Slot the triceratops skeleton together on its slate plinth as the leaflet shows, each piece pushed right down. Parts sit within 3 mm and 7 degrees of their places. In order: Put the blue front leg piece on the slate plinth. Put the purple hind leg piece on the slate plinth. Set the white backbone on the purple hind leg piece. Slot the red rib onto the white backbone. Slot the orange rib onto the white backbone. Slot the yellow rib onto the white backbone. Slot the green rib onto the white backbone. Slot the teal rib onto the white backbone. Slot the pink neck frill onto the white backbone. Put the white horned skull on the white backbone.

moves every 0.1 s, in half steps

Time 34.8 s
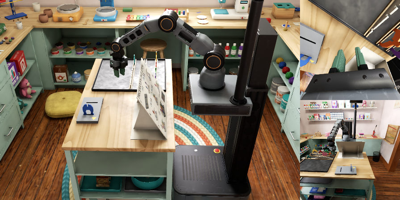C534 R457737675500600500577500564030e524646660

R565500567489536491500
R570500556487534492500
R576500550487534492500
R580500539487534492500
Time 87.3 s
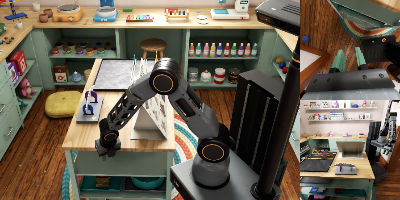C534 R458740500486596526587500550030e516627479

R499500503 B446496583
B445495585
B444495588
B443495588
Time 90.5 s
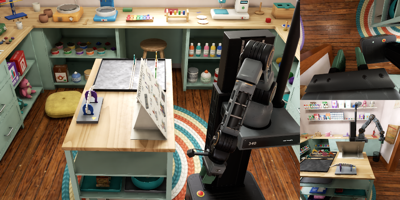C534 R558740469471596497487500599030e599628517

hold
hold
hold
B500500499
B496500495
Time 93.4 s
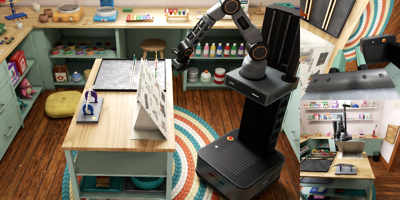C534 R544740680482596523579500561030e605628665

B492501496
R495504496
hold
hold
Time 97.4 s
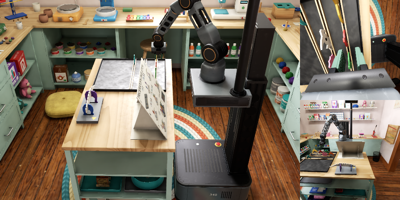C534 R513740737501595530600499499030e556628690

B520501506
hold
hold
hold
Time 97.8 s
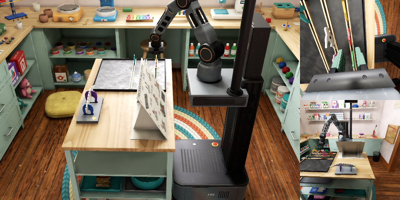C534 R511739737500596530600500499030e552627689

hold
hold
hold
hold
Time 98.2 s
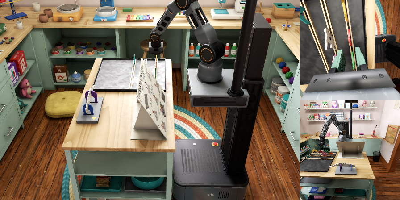C534 R511740738501596529600500499030e551629690

hold
hold
R501502497 B500500500
R501506497
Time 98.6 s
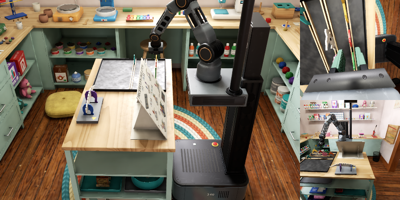C534 R511740739501596529600500499030e551628689

R502508499
R501510502500502500500
R499512503
R496514505
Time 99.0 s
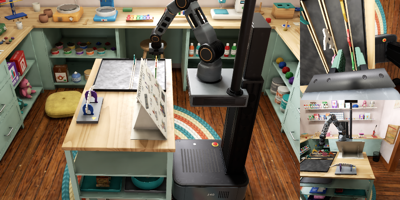C534 R511742738501596530600500498030e551628690

R495514506
R495514506
R496512508
R496512508
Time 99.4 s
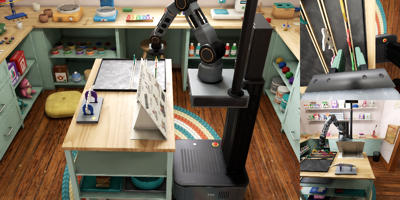C534 R511743738501596530600500498030e549630692

hold
hold
R497502502
hold
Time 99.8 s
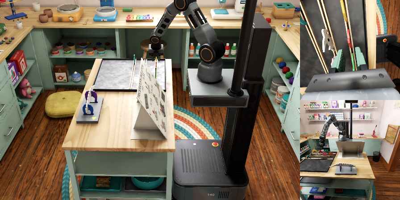C534 R511744738501596529600500498030e549631692

hold
hold
hold
hold
R497504499
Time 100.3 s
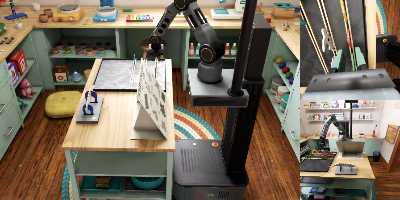C534 R511744738501596530600500498030e549630692

hold
hold
hold
R496506505
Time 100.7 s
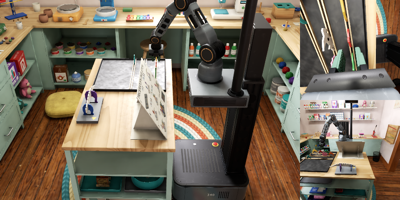C534 R511744738501596529600500498030e549631692

R496508505
R496512505
R496516505500502500500
R496516505
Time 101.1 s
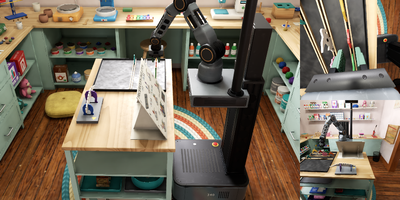C534 R511746738501596530600500497030e548632693

R496516505
R498514504
R497510502499500498500
hold
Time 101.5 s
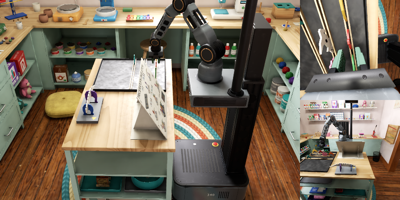C534 R511748738501596529600499497030e546633694

hold
hold
R498506504
R498512504
R498518504
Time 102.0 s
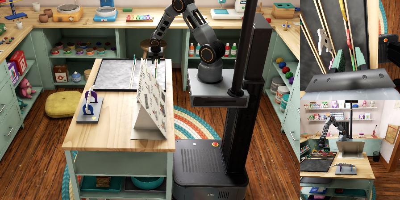C534 R511749738501596529600499497030e546634694

R498522504
R498528504
R497534502
R497536502497500499500
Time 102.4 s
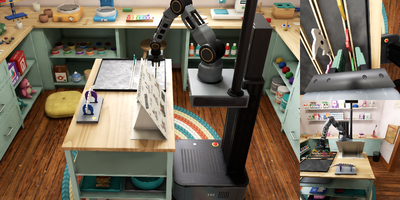C534 R511754738501596529600499497030e544637696

R495534503
R496530505500500500500
R497524502500500500493
R497516502500500500500
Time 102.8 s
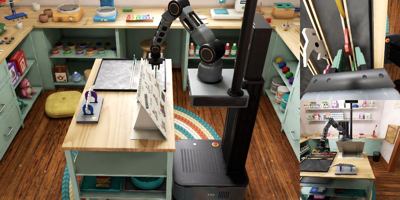C534 R511761739502596528600499497030e541641699

R498510504500500500493
R498506501
hold
R498502501500500500493
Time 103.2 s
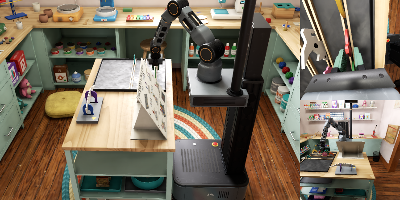C534 R511762739502596528600499497019e541641699

hold
R500500500500500500493
hold
R501500497500500500497
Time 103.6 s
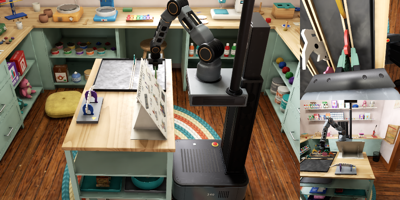C534 R510762739502596528600499497010e541640698

hold
R498504501500500500497
hold
hold
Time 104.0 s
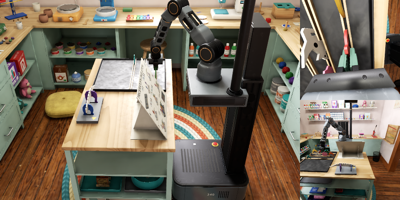C534 R511761738501596528600499497006e541640698

R498500504
R497496502
R497486502
R497474499500498500500
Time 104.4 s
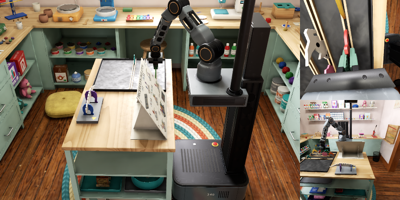C534 R511759739502596528600499497006e542639698

R494464495
R488458486500496500500
R478454479500492500500
R471452472500488500500
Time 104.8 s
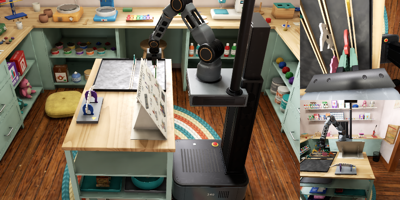C534 R507749735500596529600499502006e545633692

R461450461500484500500
R454450454500480500500
R441452443499476498500
R434460436499474498500
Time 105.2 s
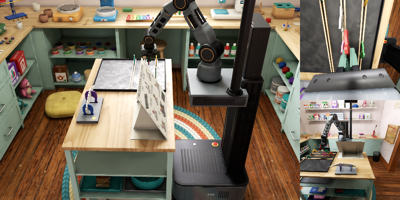C534 R497737724496596529598499518006e547627683

R425466430498470501500
R422470430498470501500
R422472430498470501500
R420472429497468499500
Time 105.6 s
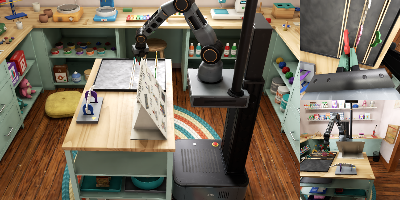C534 R484730709490596527593500537006e545626676

R417472429497468499500
R418472427500468500500
R421470424500468500500
R423470424498468501500
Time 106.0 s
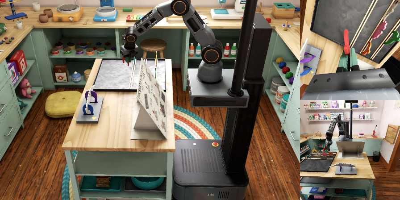C534 R465722691484596523580499560006e541628669

R425468426498468501500
R422470425498468501500
R425474423500470500500
R427478422500470500500
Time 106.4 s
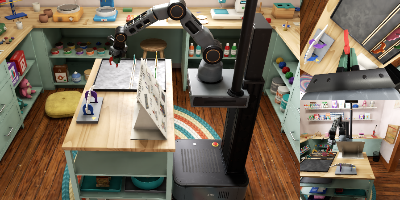C534 R449716674479596519564499577006e535632663

R431488421498468501500
R434498419498468501500
R440506417498468501500
R444516412498468501500
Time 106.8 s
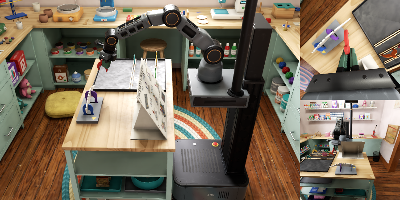C534 R436715656475596512544500590006e528639657

R448526410500466500500
R451536408500466500500
R458544410498468501500
R461550412498470501500
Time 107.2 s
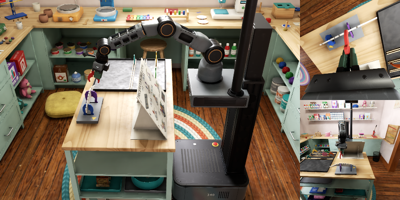C534 R427722636473596506521500598006e520650650

R466552422498474501500
R469552434498476501500
R475548447498480501500
R479544456500484500500
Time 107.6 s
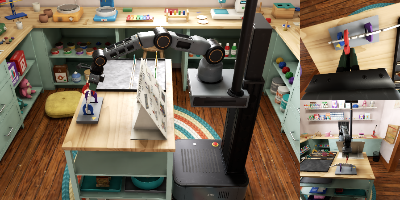C534 R422732622472596501504501600006e515664643

R483540468500488500500
R486534480498492501500
R490526490
R493520497
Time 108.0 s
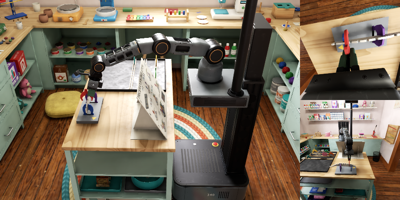C534 R420738618471596499499501600006e513672641

R496514501
R497508502
hold
R496504501
